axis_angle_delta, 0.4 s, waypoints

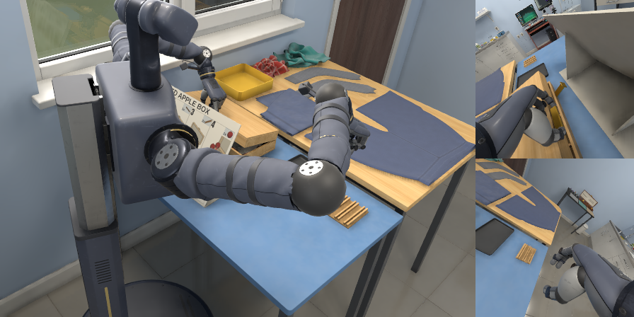R 508 -196 369, 0 0 -100, 97 24 0, 44, tips 15 18 125, 24 76 125, 6 76 125, -10 40 66, -21 39 60. L 373 439 126, -18 -7 -98, -35 94 0, 28, tips 15 -18 124, 15 -77 126, 6 -45 63, -10 -43 56, -22 -42 51. Base. Camera -154 -977 1061, 34 72 -60, 92 -38 7

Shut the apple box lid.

right position: 0.0 0.0 0.0; gripper: 4.3; thumb: 0.0 0.0 0.0; index: 0.0 0.0 -0.1; middle: 0.0 0.0 0.0; ring: 0.0 0.0 0.0; little: 0.0 0.0 -0.1
left position: -0.5 -0.1 -0.8; rotation: -0.55 0.83 0.04 0.5; gripper: 1.3; thumb: 0.3 -1.9 -0.4; index: 0.2 2.1 -0.4; middle: 0.0 0.1 0.0; ring: 0.0 0.0 0.0; little: 0.1 0.1 0.1
base: 0.0 0.0 0.0
